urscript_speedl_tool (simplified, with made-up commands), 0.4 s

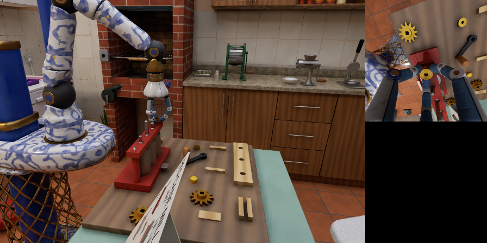R -96 321 891, 0 100 1, 54 1 -84, 21, tips 0 -17 146, 17 7 146, -16 10 146. Base. Camera 496, 0 35 94, 100 -1 0

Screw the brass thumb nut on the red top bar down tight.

speedl(in_tool([0.000, -0.001, 0.000, -0.01, 0.01, 2.01]), a=5)
rq_move(244)
set_thumb([0.000, 0.000, 0.000])
set_index([-0.002, 0.004, 0.000])
set_middle([0.000, 0.000, 0.000])
set_base([0.000, 0.000, 0.000])
